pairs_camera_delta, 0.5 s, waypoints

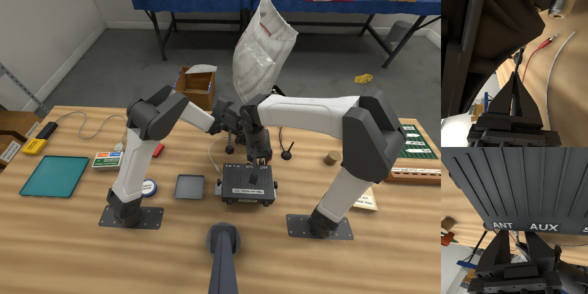R 143 58 665, 28 40 87, -96 11 25, 28. L 149 -7 711, 93 34 11, -30 56 78, 4. Camera 634, 0 -57 -82

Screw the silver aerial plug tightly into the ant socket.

R: position x=+2 y=+0 z=+0 rotation rx=-1.5 ry=-27.8 rz=+19.3 grip=-1 | L: position x=+0 y=+0 z=+0 rotation rx=+0.1 ry=-0.1 rz=-0.1 grip=-2
